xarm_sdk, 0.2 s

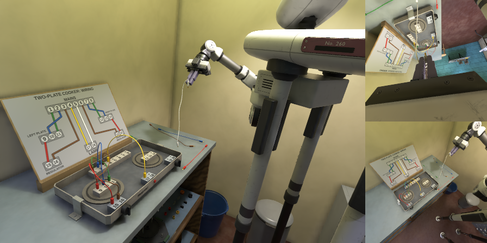R 590 127 367, -30 64 -71, -91 -42 0, 7. Base. Camera -227 710 539, 77 -53 -35, -54 -84 9
arm.set_servo_cartesian([590.3, 127.3, 367.2, 179.9, 45.1, -65.6])
arm.set_gripper_position(56)
base.move(0.0, 0.0, 0.0)

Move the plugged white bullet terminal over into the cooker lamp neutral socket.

arm.set_servo_cartesian([590.4, 127.4, 367.2, 179.9, 45.1, -65.6])
arm.set_gripper_position(0)
base.move(0.0, 0.1, 0.0)
